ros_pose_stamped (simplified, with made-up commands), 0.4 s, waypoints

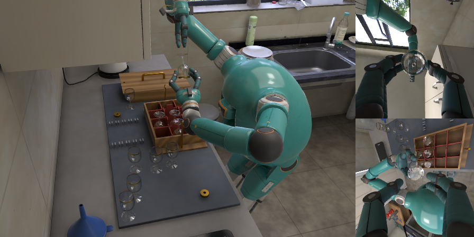R 354 -38 384, 5 51 -86, -7 -86 -51, 48, tips 0 -33 146, 12 32 147, -12 32 147. L 364 25 282, -7 -92 39, 100 -8 0, 39, tips 0 28 145, 12 -28 146, -12 -29 147. Base. Camera 658 1084 828, -21 -80 -57, -97 24 2
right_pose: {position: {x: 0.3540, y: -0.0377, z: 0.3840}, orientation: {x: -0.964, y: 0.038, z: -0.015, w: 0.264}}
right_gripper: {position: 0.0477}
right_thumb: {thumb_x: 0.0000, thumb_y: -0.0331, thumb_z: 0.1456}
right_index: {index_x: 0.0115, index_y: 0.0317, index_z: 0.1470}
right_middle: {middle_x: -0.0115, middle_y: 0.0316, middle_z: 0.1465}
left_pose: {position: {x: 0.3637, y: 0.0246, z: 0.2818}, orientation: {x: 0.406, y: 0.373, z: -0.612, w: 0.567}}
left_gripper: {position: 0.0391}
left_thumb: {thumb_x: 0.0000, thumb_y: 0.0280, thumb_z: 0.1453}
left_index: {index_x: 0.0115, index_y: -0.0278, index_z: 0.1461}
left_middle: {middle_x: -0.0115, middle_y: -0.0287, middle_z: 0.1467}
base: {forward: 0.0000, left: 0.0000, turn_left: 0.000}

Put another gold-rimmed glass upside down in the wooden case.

right_pose: {position: {x: 0.3588, y: -0.0269, z: 0.3587}, orientation: {x: -0.961, y: 0.037, z: -0.007, w: 0.273}}
right_gripper: {position: 0.0480}
right_thumb: {thumb_x: 0.0000, thumb_y: -0.0333, thumb_z: 0.1456}
right_index: {index_x: 0.0115, index_y: 0.0313, index_z: 0.1470}
right_middle: {middle_x: -0.0115, middle_y: 0.0312, middle_z: 0.1465}
left_pose: {position: {x: 0.3636, y: 0.0248, z: 0.2820}, orientation: {x: 0.407, y: 0.373, z: -0.611, w: 0.567}}
left_gripper: {position: 0.0247}
left_thumb: {thumb_x: 0.0000, thumb_y: 0.0184, thumb_z: 0.1430}
left_index: {index_x: 0.0115, index_y: -0.0206, index_z: 0.1447}
left_middle: {middle_x: -0.0115, middle_y: -0.0203, middle_z: 0.1451}
base: {forward: 0.0001, left: 0.0000, turn_left: 0.000}
